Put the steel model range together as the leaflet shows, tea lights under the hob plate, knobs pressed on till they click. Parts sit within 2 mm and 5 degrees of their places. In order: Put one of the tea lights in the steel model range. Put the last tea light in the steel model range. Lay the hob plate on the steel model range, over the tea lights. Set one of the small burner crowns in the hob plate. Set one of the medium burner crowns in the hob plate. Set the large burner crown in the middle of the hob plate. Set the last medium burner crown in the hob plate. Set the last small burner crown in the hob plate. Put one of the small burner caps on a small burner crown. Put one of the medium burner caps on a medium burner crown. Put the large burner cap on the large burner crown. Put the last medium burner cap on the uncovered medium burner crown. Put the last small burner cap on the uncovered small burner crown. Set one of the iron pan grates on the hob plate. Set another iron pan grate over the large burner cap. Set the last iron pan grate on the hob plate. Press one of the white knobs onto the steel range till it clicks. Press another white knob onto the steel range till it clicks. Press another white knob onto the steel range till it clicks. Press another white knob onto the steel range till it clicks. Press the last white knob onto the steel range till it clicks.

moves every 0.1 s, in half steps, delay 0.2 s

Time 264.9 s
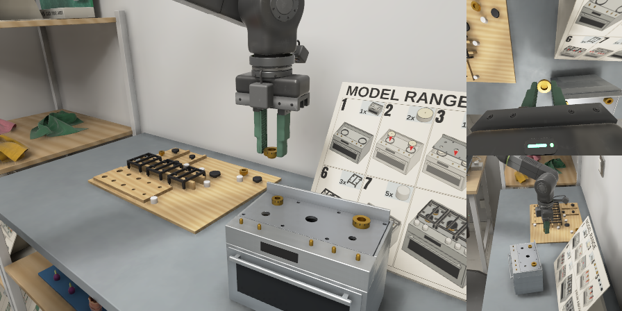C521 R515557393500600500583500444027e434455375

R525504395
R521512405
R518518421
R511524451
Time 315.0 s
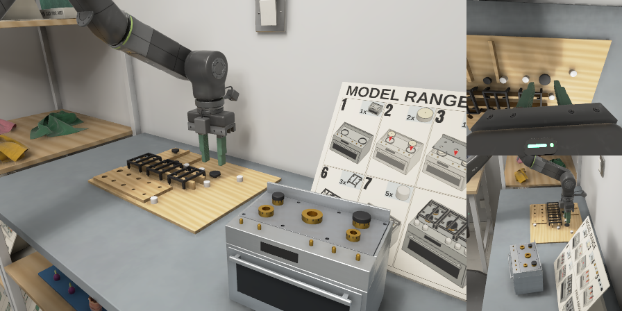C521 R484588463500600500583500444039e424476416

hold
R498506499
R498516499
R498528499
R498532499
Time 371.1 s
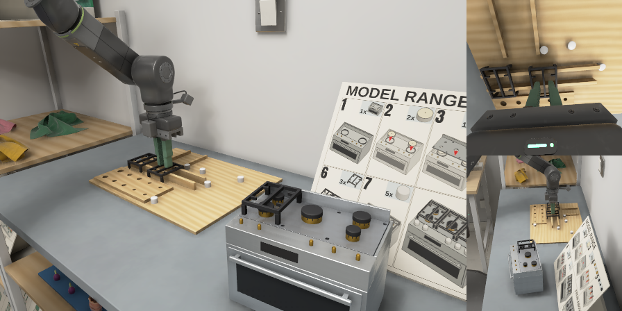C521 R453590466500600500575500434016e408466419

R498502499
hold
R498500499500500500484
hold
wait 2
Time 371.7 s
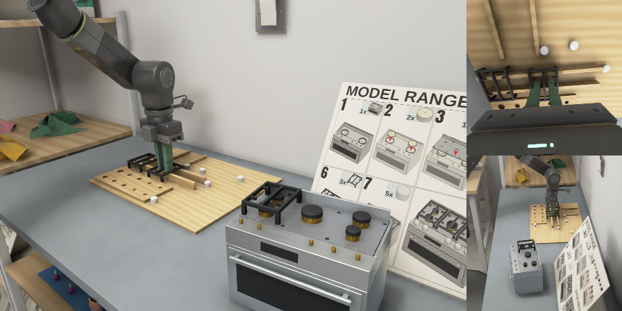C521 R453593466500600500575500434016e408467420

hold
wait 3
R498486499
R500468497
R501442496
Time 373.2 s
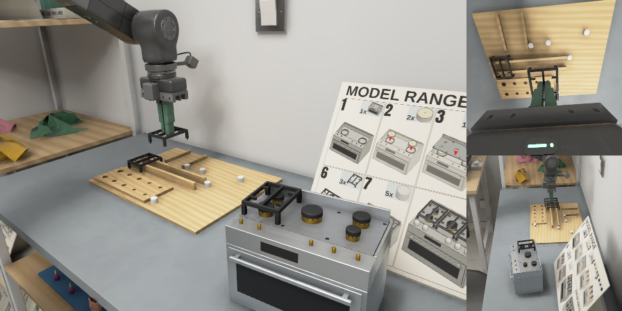C521 R460564455500600500577500436003e405451403

R555472412500498500500
R556478411500496500500
R557482409
R557488409498498499500
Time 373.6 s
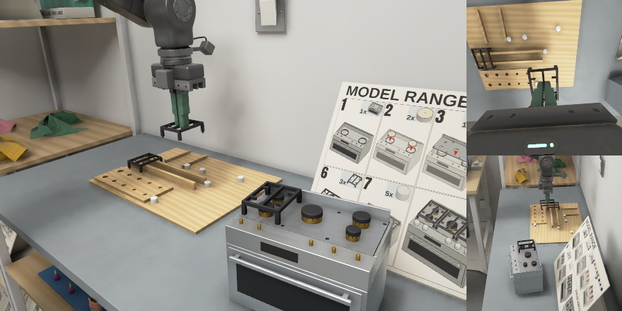C521 R472556437500600500578500437003e409446392

R557492409498496499500
R557496409
R557498409500496500500
R557498409
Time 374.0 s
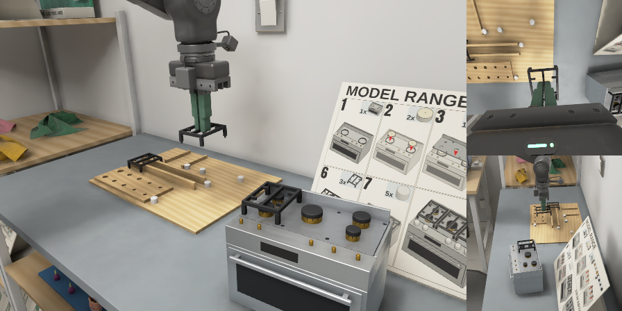C521 R485553418500600500580500440003e414445383

R557498409498498499500
R557498409498496499500
R557498409
R556498408500496500500
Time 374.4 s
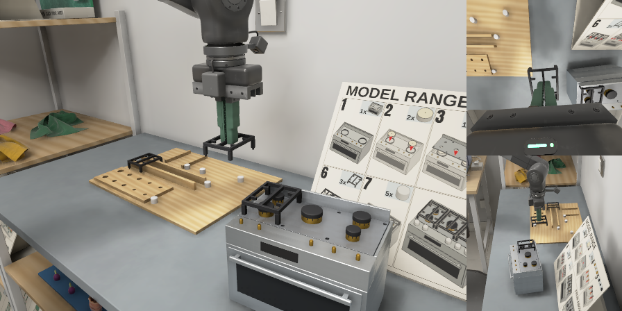C521 R498553399500600500581500441003e422446376

R556498408
R554498410498498499500
R555498412
R551502420
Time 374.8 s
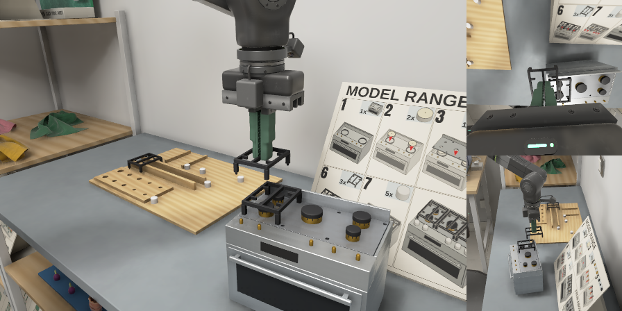C521 R510553379499600500583501444003e430450368

R543506432
R528512453
R512514474
R502508491
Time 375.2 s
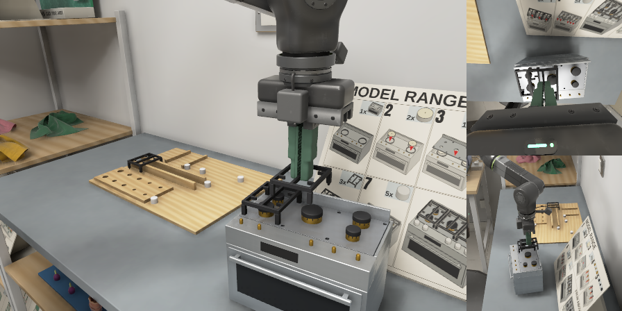C521 R522554362500600500583500444003e438455361

hold
hold
hold
hold
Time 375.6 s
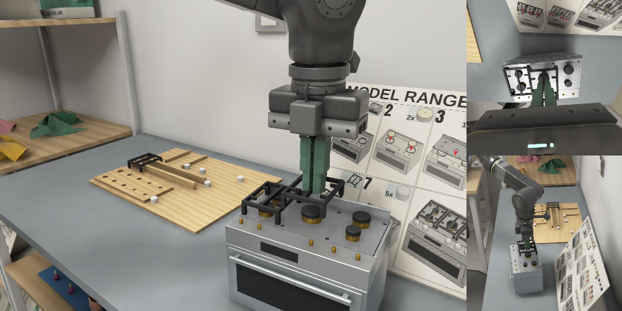C521 R524557359500600500583500444003e440456360

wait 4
R496504499
R496510499
R497516500
R497520500
R497518500
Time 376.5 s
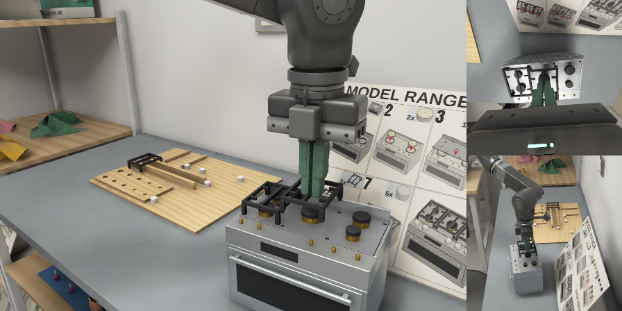C521 R523558359500600500583500444003e441457360

R497512500
R497508500
R496506499
R498504499
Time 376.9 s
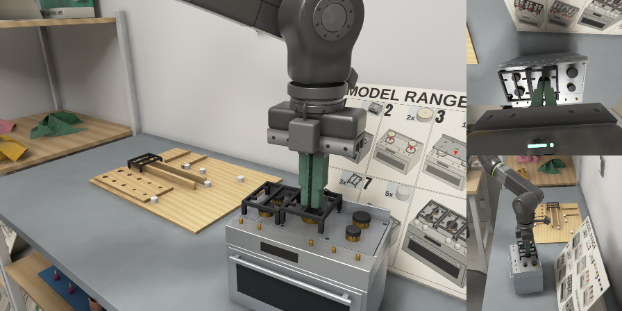C521 R523562359500600500583500444003e442458360

R498504499
hold
hold
R497500500500498500510
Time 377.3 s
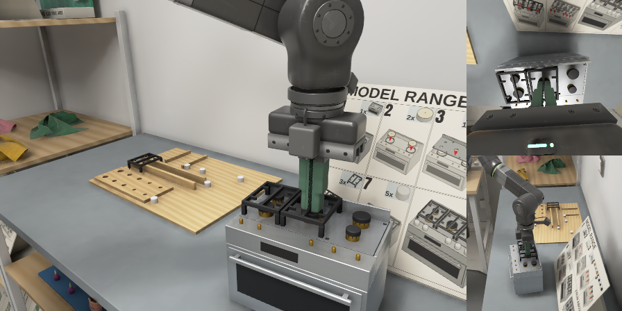C521 R524563359500600500583500444003e443459360

hold
hold
hold
R497490500
R496476499
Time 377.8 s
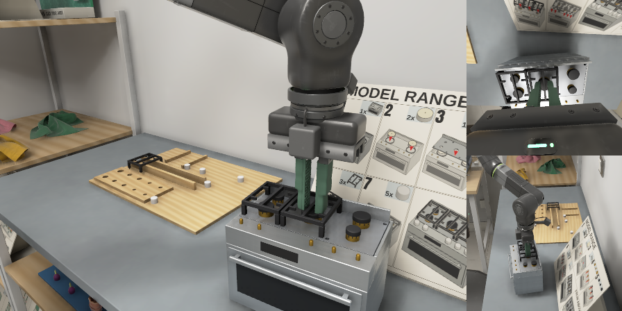C521 R524564359500600500583500445013e443459360

R485468514
R469472542
R450480570500500500503
R440488585500502500500
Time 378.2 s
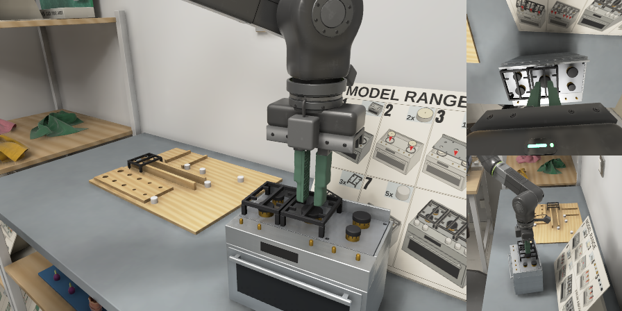C521 R523561359500600500583500445013e441457360

R433494590
R433498590501502498500
R433498590501504498500
R433498590502504501500
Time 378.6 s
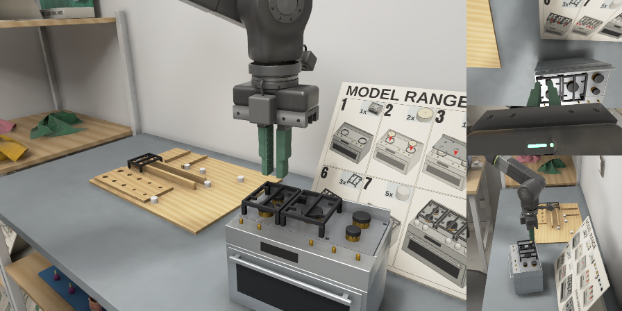C521 R511558377500600499583500444015e432451368

R434498591
R434498591500502500500
R434496591500504500500
R432498592
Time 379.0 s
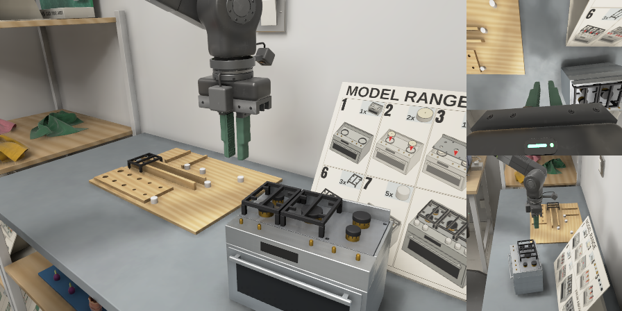C521 R497558397500600500582500442016e423447376

R433498590502502501500
R433498590502504501500
R433498590
R434498591501502498500
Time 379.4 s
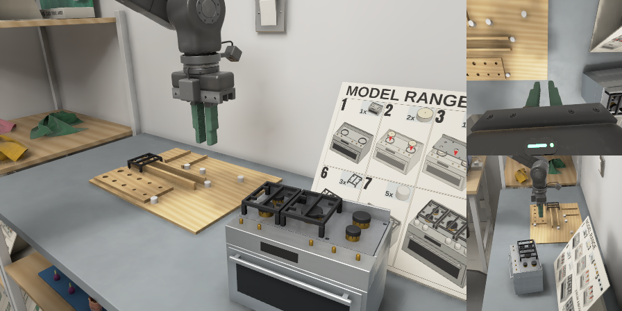C521 R485558414500600499581500441016e415445384

R434500591501504498500
R434502591
R433506590502502501500
R434508588502502501500
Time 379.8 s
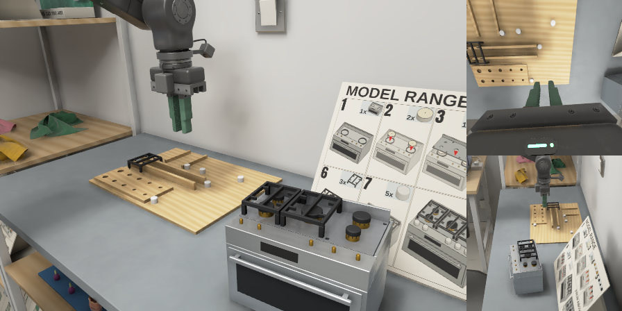C521 R469558436501600500579499438016e407445392

R436512590502504501500
R436516590
R435524587500504500500
R438530584
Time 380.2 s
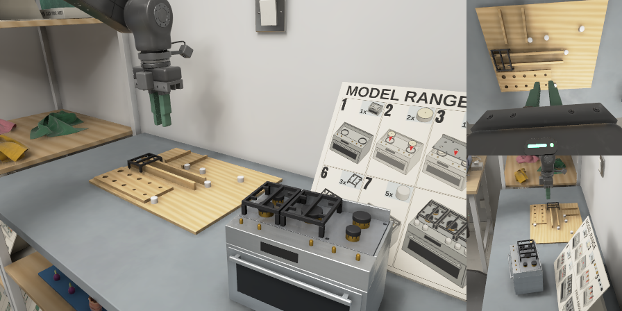C521 R457559453500600500578500437016e402448401

R441544581502502501500
R446558575502502501500
R457568558
R472576539
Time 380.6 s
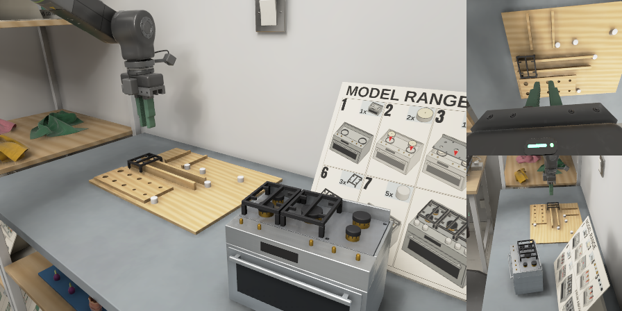C521 R442567474500600499576500435016e397455413

R486568519
R495550506
R498528499
hold
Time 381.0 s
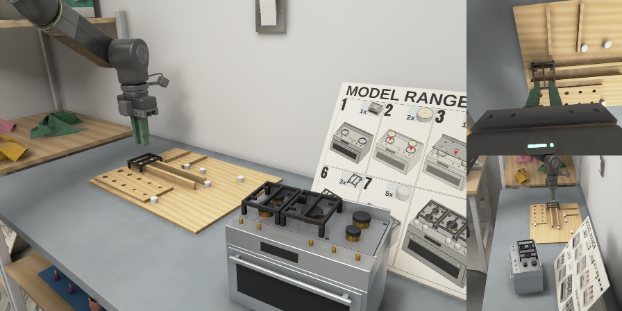C521 R436582484500600499575500434016e396465424

hold
hold
hold
hold
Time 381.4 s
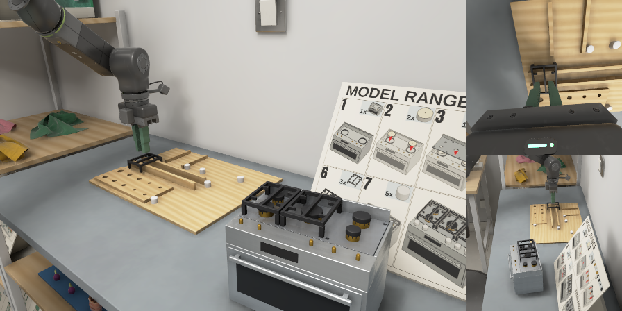C521 R436586484500600500576500434016e396467425

R501498498
hold
R500500497
R500500497
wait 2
R500504497
R500512497
R500522497
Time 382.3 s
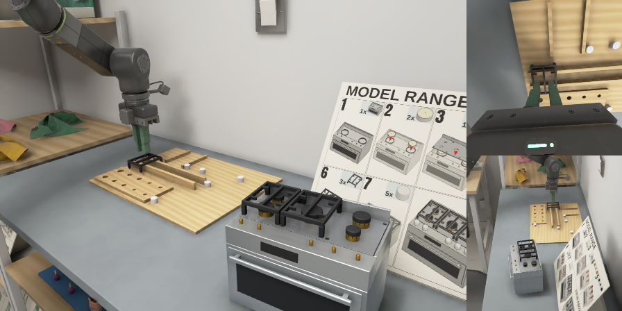C521 R436586484500600500576500434016e396467425

R500526497
R500522497
R500516497
hold
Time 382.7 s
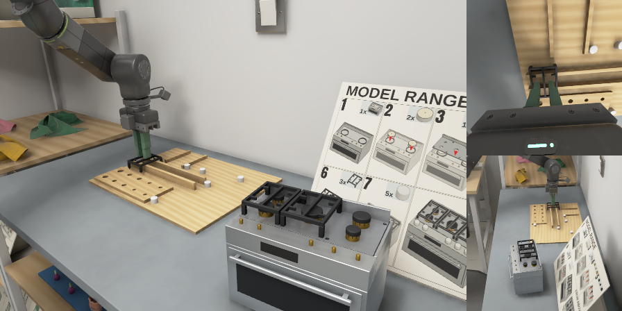C521 R436590484500600500576500434016e397469427

hold
R498498499500500500484
hold
hold
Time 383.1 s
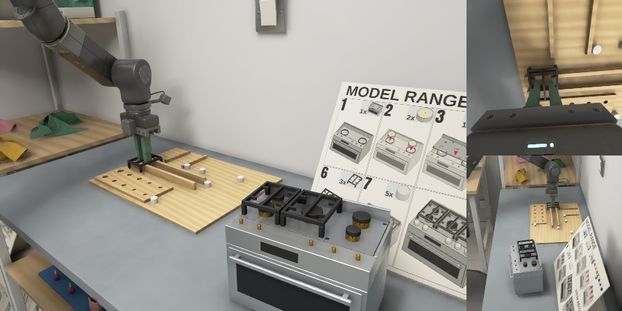C521 R436593484500600500576500434016e397471428

hold
hold
hold
hold
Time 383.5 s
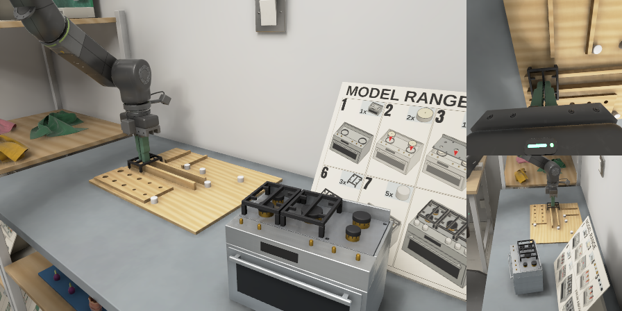C521 R436593484500600500576500434003e397471428

hold
R500484497
R500466497
R502442494
R508424488
R518410473
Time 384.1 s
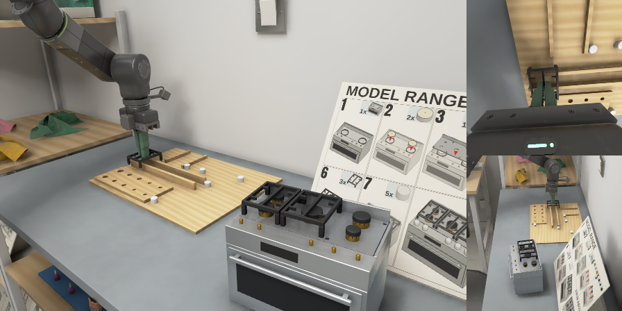C521 R436588484500600500576500434003e397469426

R529410457
R543420442500498500500
R550434433
R555446424500498500500
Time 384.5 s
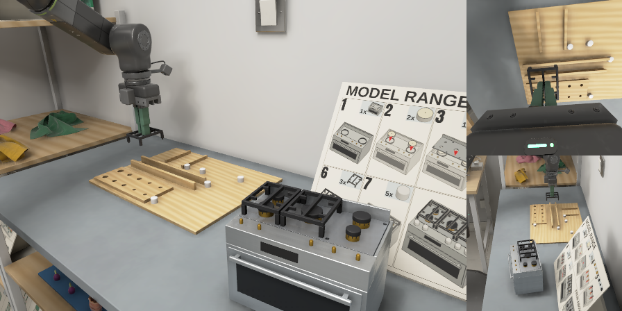C521 R441570477500600500576500435003e396459417

R559456419500498500500
R560466415498496499500
R563472415
R563476415500498500500
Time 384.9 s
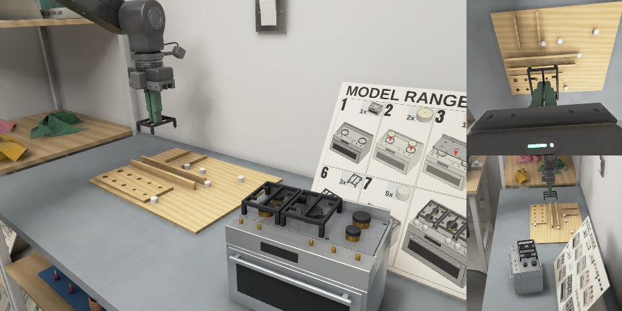C521 R453559461500600501577501436003e400450405

R563482412500498500500
R563486412498498499500
R563488412498496499500
R563490412
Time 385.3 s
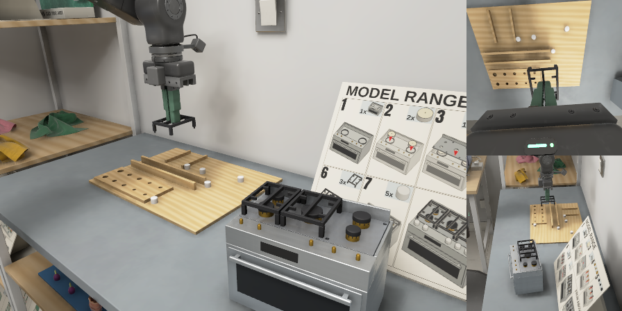C521 R467555442500600500578500438003e405446395

R563492412500498500500
R563494412500498500500
R565496413498498499500
R565498413498498499500
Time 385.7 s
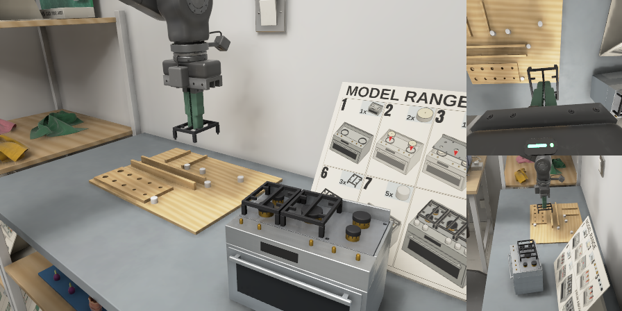C521 R481553424499600500580501439003e412445387

R563498412
R563498412500496500500
R563498412
R562498413498498499500
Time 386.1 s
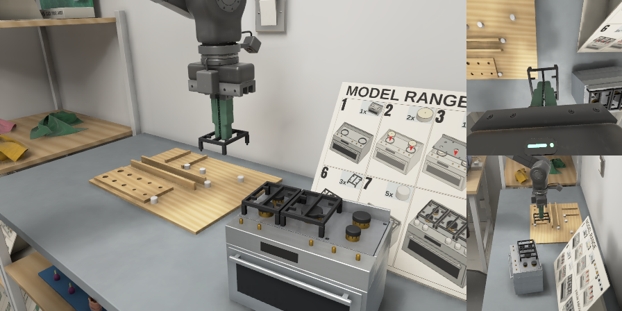C521 R495553405499600500580501441003e419446379

R562498413500498497500
R562500413
R563498412500498500500
R563498412498496499500
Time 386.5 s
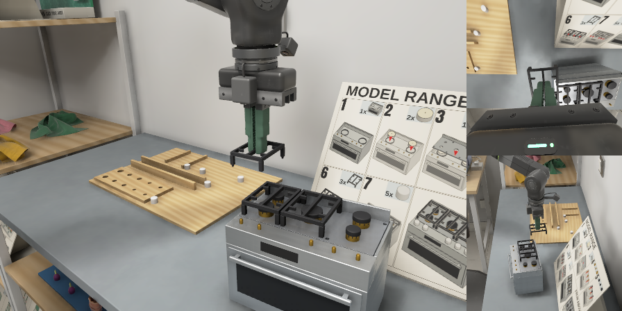C521 R507553389500600500582500442003e428449372

R562498413
R562498413498498499500
R562498413
R557502422
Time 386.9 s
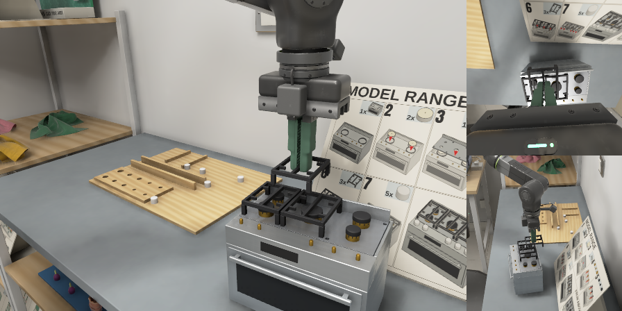C521 R523554367500600500583500444003e438455364

R548506433
R531512455
R514514478
R504508493
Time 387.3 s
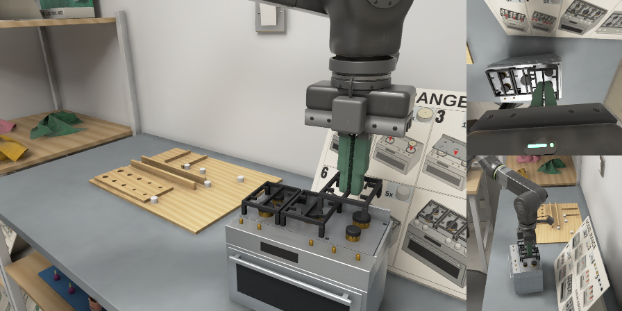C521 R535555352500600500583500444003e447463357

R498502496
hold
hold
hold
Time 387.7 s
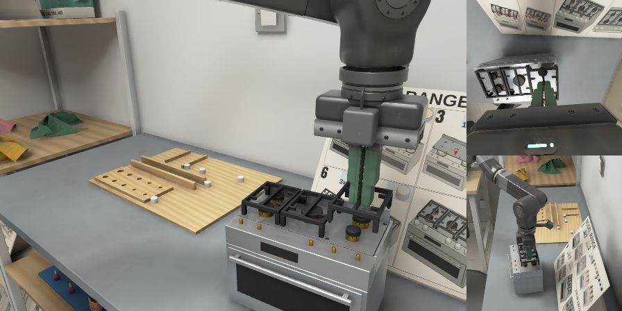C521 R536557350500600500583500444003e449465356

hold
R496496502
hold
R496496502
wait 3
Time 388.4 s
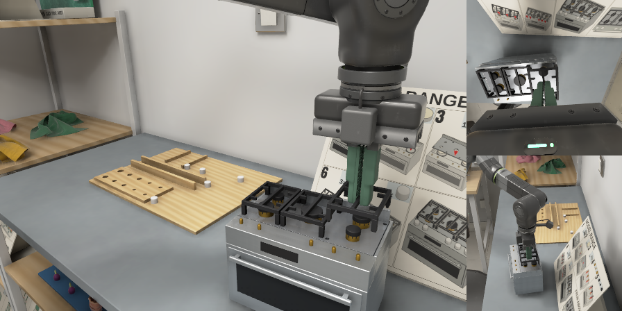C521 R536557350500600500583500444003e449465356

R496504499
R496510499
R498516499
R498520499
R497518500
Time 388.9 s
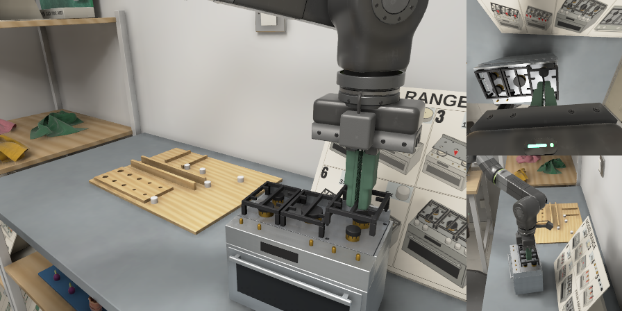C521 R536559350500600500583500444003e449465356

R497514500
R497510500
R498506499
R498504499
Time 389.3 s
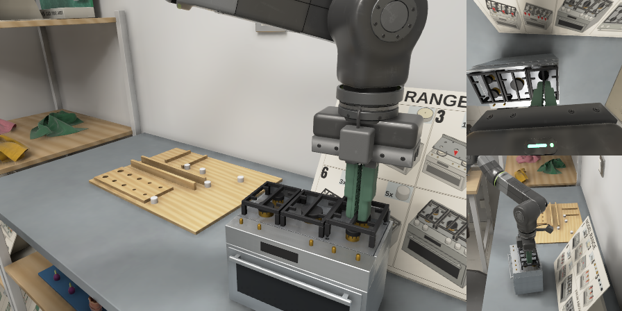C521 R536563350500600500583500444003e450467356

R497504500
R497502500
hold
hold
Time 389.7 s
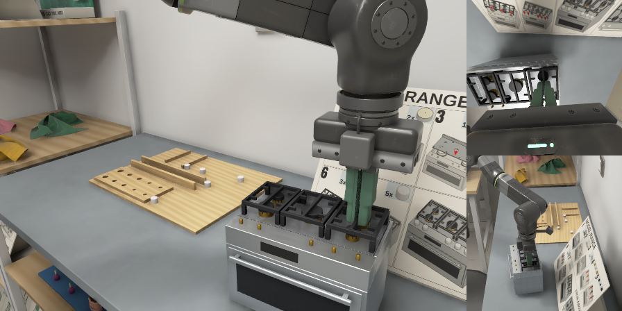C521 R536564350500600500583500444003e451468356

R497500500502500501510
hold
hold
hold
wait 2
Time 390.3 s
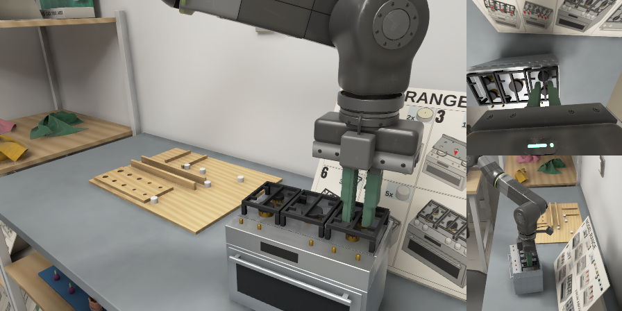C521 R536564350499600500583501444013e451468356

R497490500
R497476500
R491468516
R481472547
R472480576498500499513
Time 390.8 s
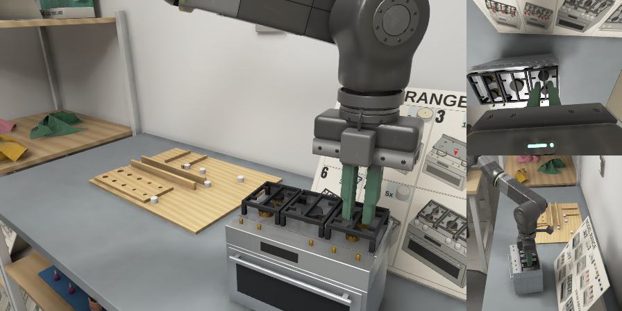C521 R536563350499600500583501444013e451467356

R464488593
R462494602
R464496603
R462498602
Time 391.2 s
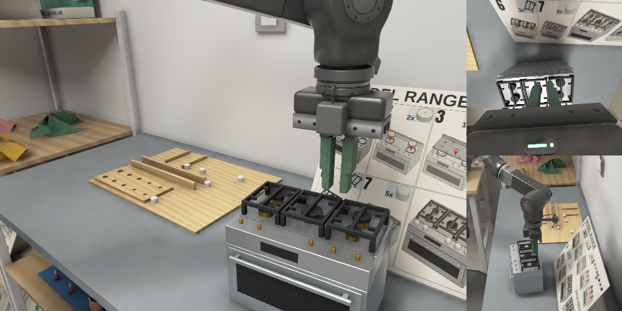C521 R531558365500600499583500444013e445462363

R462498602
R461498604
R461498604
R462498602
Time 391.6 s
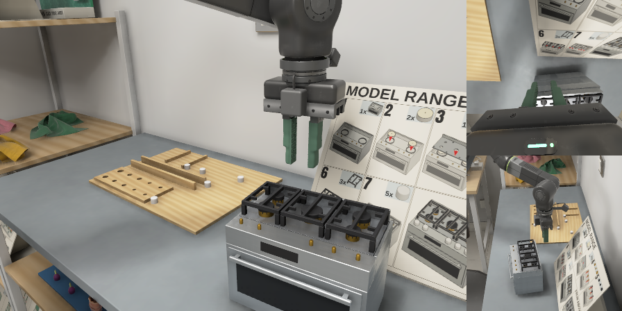C521 R524558384500600499583499444026e440460373

R462500602
R462504602
R462506602
R462512602
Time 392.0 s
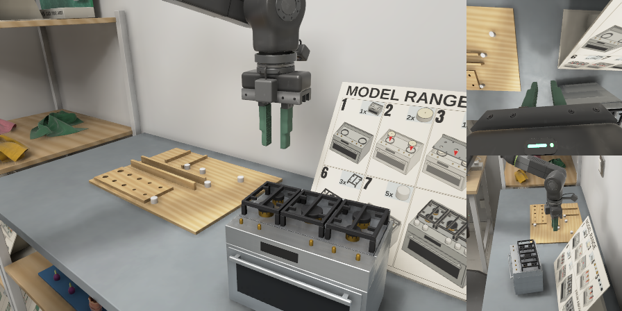C521 R517558406500600499583499444026e435460384

R462518602
R465526599
R466536595
R467552588
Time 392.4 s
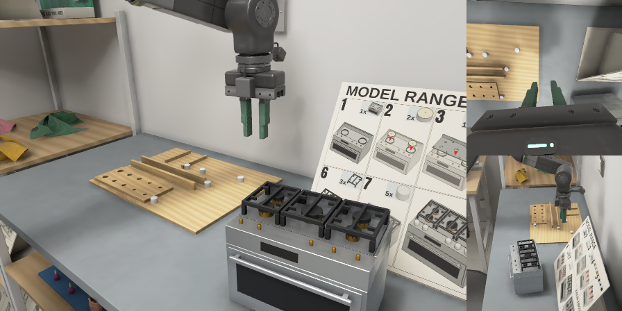C521 R509560429500600499583499444026e432464395

R470566577
R479574558503500500500
R486578535
R491568516
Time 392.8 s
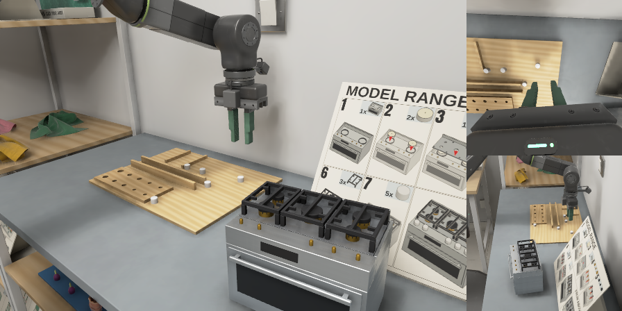C521 R502572451500600499583499444026e431472407

R495550506
R497526500
R498508499
hold
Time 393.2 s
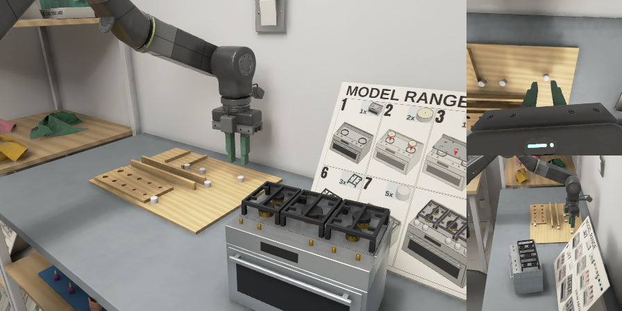C521 R500587456500600500583500444026e433480412

hold
R500508497
R501518496
R502528494
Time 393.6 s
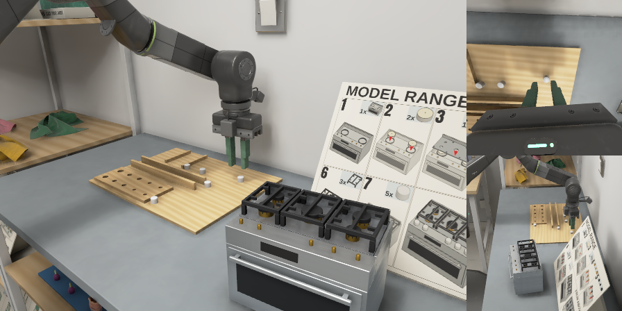C521 R500588456500600500583500444026e433481412

R503532497
R501528498
R498520499
R496508499
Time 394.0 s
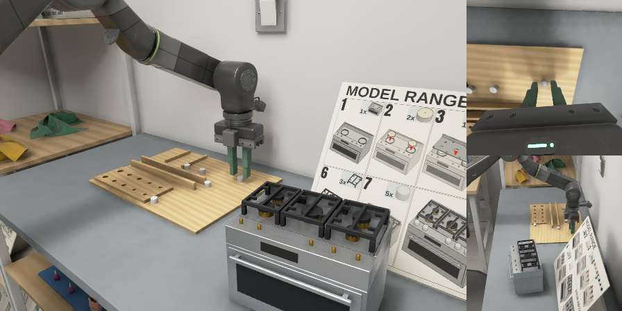C521 R501594455500600500583500444026e435484413

R497502500
hold
R498498499500500500474
hold
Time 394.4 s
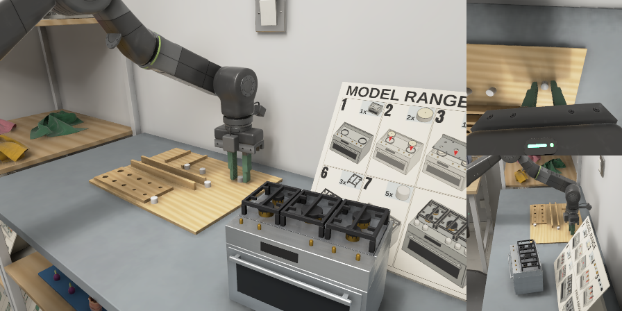C521 R501597455500600500583500444026e435486413

hold
hold
hold
hold
